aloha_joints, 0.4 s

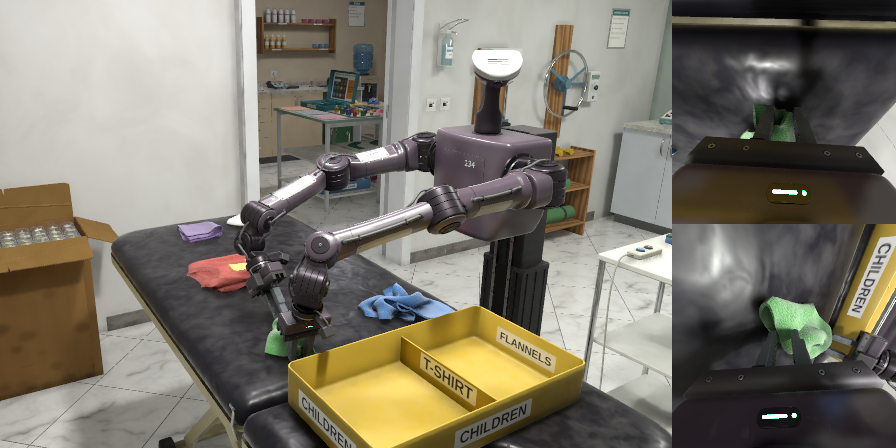R joints 83 17 -107 35 -56 54 101, 638 -91 875, -9 70 -71, -30 66 69, 20. L joints 87 -2 -134 22 -53 53 41, 679 94 861, -1 -29 -96, 100 -5 0, 26. Torso joints 721. Base. Camera 1244 1192 1576, -49 -82 -31, -86 51 2
[1.525, -0.037, -2.345, 0.379, -0.916, 0.924, 0.709, 0.24, 1.440, 0.292, -1.873, 0.610, -0.980, 0.942, 1.758, 0.18, 0.721, 0.000, 0.000, 0.000]

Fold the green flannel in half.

[1.525, -0.043, -2.360, 0.372, -0.913, 0.940, 0.717, 0.08, 1.440, 0.293, -1.872, 0.610, -0.979, 0.942, 1.758, 0.00, 0.721, 0.000, 0.000, 0.000]
